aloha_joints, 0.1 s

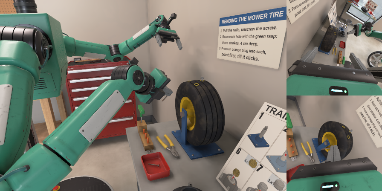R joints -7 52 6 137 -128 51 -47, 512 -290 282, 79 43 -44, 59 -31 75, 1. L joints 74 23 -48 75 -73 85 -33, 677 27 424, -12 -80 -58, -97 -2 23, 110. Torso joints 633. Base. Camera 254 -846 483, 27 91 -32, 95 -30 -6
[1.283, 0.398, -0.836, 1.311, -1.268, 1.478, -0.570, 1.00, -0.119, 0.914, 0.100, 2.396, -2.232, 0.896, -0.828, 0.00, 0.633, 0.000, 0.000, 0.000]

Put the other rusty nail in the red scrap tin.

[1.284, 0.398, -0.836, 1.311, -1.268, 1.478, -0.569, 1.00, -0.222, 0.906, 0.154, 2.387, -2.194, 0.939, -0.765, 0.00, 0.633, 0.000, 0.000, 0.000]
